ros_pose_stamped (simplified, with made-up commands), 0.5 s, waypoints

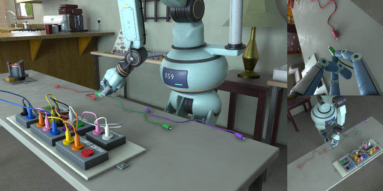R 347 -175 762, 21 -69 -69, -15 67 -73, 15, tips 0 28 101, 9 3 144, -8 3 144. Base. Camera 977 730 1068, -67 -68 -28, -71 70 -1
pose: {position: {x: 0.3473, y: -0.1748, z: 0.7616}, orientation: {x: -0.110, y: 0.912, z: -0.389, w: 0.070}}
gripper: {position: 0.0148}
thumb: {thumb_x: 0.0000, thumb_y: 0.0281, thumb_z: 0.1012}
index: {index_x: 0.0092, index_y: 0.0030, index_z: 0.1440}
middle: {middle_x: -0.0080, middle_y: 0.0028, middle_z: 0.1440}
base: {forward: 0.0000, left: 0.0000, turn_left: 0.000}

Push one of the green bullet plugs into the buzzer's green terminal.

pose: {position: {x: 0.3763, y: -0.1766, z: 0.8341}, orientation: {x: 0.156, y: 0.945, z: -0.275, w: 0.081}}
gripper: {position: 0.0000}
thumb: {thumb_x: 0.0000, thumb_y: 0.0281, thumb_z: 0.1019}
index: {index_x: -0.0036, index_y: 0.0031, index_z: 0.1376}
middle: {middle_x: 0.0053, middle_y: 0.0009, middle_z: 0.1371}
base: {forward: -0.0002, left: -0.0001, turn_left: 0.000}
